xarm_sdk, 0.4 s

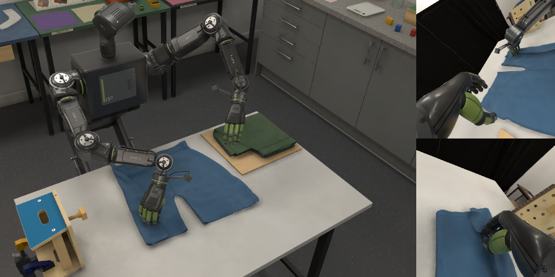R 636 -119 19, 8 -10 -99, 61 -78 13, 0, tips 16 45 120, 20 59 124, 4 57 123, -12 58 122, -28 60 110. L 540 272 196, 17 -17 -97, -69 69 -24, 62, tips 15 -8 125, 21 -85 125, 4 -85 125, -13 -86 121, -28 -88 109. Base. Camera 1663 -645 1315, -64 46 -62, 56 83 5
right.set_servo_cartesian([636.2, -118.5, 18.6, 172.4, 0.1, 38.0])
right.set_gripper_position(0)
right.move_thumb(15.9, 45.3, 120.2)
right.move_index(20.4, 59.1, 123.7)
right.move_middle(3.8, 57.0, 122.7)
right.move_ring(-12.3, 58.4, 121.9)
right.move_little(-27.6, 60.1, 109.6)
left.set_servo_cartesian([540.3, 272.4, 195.5, -166.0, 0.0, -135.1])
left.set_gripper_position(548)
left.move_thumb(14.7, -8.2, 124.7)
left.move_index(21.0, -85.0, 125.2)
left.move_middle(3.6, -85.1, 125.0)
left.move_ring(-12.5, -85.8, 121.5)
left.move_little(-28.1, -87.8, 109.5)
base.move(0.0, 0.0, 0.0)

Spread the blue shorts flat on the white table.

right.set_servo_cartesian([634.2, -116.7, 17.4, 172.5, 0.1, 38.0])
right.move_thumb(17.9, 63.6, 111.3)
right.move_index(19.7, 44.4, 119.2)
right.move_middle(4.0, 52.9, 121.8)
right.move_ring(-12.4, 55.2, 122.0)
right.move_little(-27.6, 58.1, 109.6)
left.set_servo_cartesian([540.2, 272.5, 195.5, -166.1, 0.0, -135.1])
left.set_gripper_position(549)
left.move_thumb(14.8, -8.6, 124.7)
left.move_index(21.0, -84.8, 125.2)
left.move_middle(3.7, -85.0, 125.0)
left.move_ring(-12.4, -85.6, 121.5)
left.move_little(-27.8, -87.0, 109.5)
